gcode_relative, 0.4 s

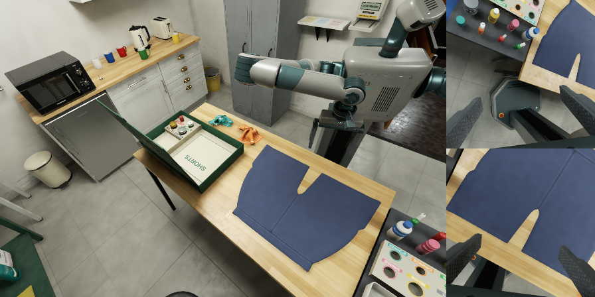R 418 -162 319, 0 0 -100, 0 -100 0, 128. L 359 395 445, 10 -39 -91, 10 -91 40, 128. Base. Camera 1066 -314 978, -61 -29 -74, -32 94 -11

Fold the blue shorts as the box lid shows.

T2 G91 G1 X39.0 Y-17.0 Z-59.1 A-9.5 B-0.2 C1.5 S128.0
